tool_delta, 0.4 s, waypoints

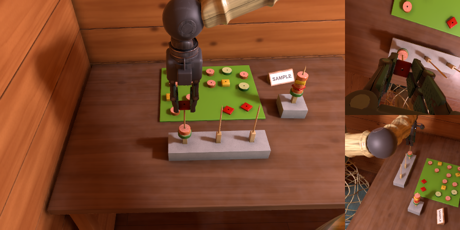R 12 514 546, 0 100 1, 100 0 0, 30. Base. Camera 725, -3 72 69, 100 4 0

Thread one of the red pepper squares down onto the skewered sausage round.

R500501525500500500492 B500500500
